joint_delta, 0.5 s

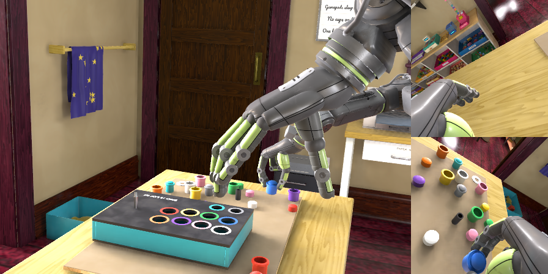R joints 79 99 -92 130 46 -66 78, 360 -451 59, 0 1 -100, 82 -57 0, 25, tips 15 26 124, 24 66 125, 6 66 125, -10 40 61, -21 40 55. L joints 101 66 -64 121 82 -97 53, 422 266 293, 0 0 -100, -100 0 0, 96, tips 15 12 123, 21 -106 124, 4 -106 125, -13 -107 122, -28 -104 102. Torso joints 372. Base. Camera 469 773 461, 6 -97 -23, -100 -8 5

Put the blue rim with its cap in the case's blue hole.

R531361581544560372494485t501514497i499493498m500494498r500501496l500500497 B500500500
